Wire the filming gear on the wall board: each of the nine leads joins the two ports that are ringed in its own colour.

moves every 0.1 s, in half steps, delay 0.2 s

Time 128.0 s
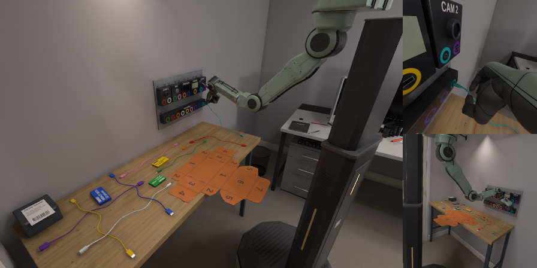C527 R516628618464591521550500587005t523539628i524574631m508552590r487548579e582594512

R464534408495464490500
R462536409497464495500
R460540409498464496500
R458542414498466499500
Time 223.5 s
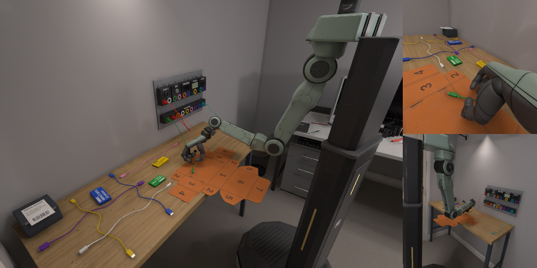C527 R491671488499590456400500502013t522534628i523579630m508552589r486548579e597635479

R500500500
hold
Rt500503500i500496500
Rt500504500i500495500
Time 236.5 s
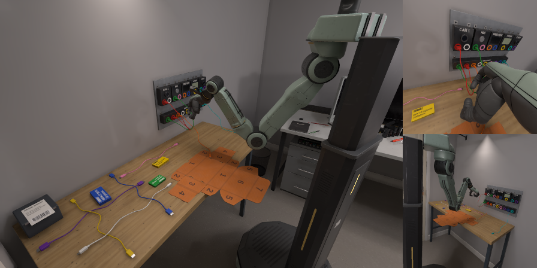C527 R486613510464593490472499596016t522531629i523581630m508552590r487548580e576627475

R481540406501464496500
R479542408503464497500
R479544408500464497500
R478544409498464499500
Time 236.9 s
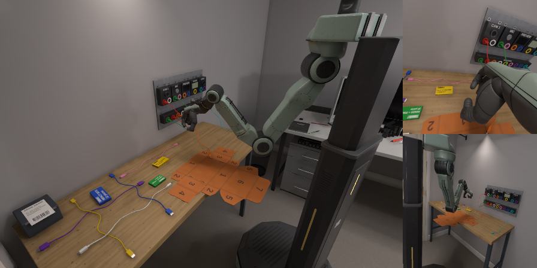C527 R482622489472595484446499584016t522531629i523581630m508552590r487548580e580629468

R475546410499464502500
R474546411497464503500
R473548413496464502500
R473548413495464503500
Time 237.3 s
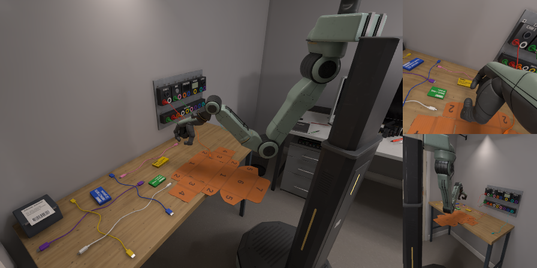C527 R477632468479595477425499566016t522531629i523581630m508552590r487548580e584631464

R471548414495464503500
R471550414495466503500
R471550414493466505500
R470550416492464503500
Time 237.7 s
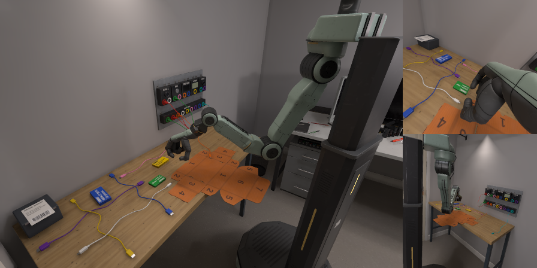C527 R472643448486594470410500543016t522531629i523581630m508552590r487548580e585631462

R468548414493464502500
R470548413493466502500
R470550413493466502500
R472546425493464502500
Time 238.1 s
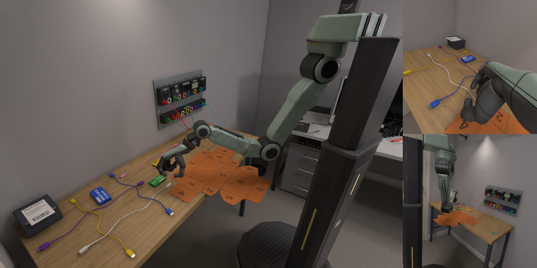C527 R466654428494593463401500517016t522531629i523581630m508552590r487548580e580629459

R479538450493462502500
R487532473496462502500
R492526491496464502500
R494522500494464500500
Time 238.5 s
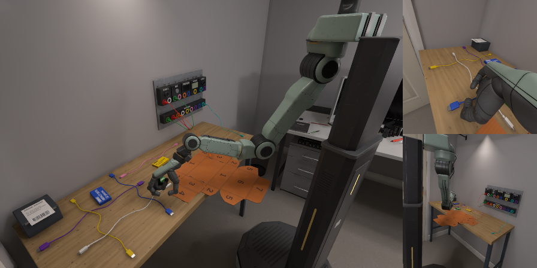C527 R462664413505591459401500488016t522531629i523581630m508552590r487548580e571624458

R497522503496464499500
R497520503497466500500
R497518500497470500500
R497512500498480499500
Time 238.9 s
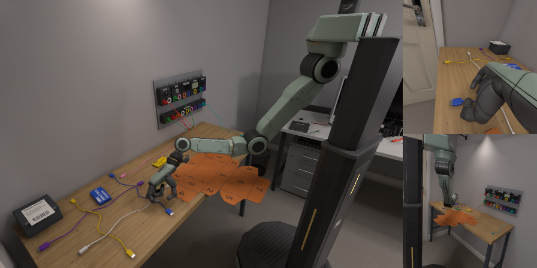C527 R461670413517590460408500461016t522531629i523581630m508552590r487548580e562618460

R499504502
R502500501500498500500
hold
hold
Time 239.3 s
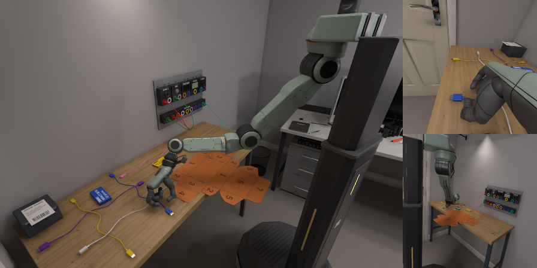C527 R461672413522589461414500450016t522531629i523581630m508552590r487548580e558614460

R510508488500488500500
R519516475500478500500
R521522473500478500500
R517526480500482500500
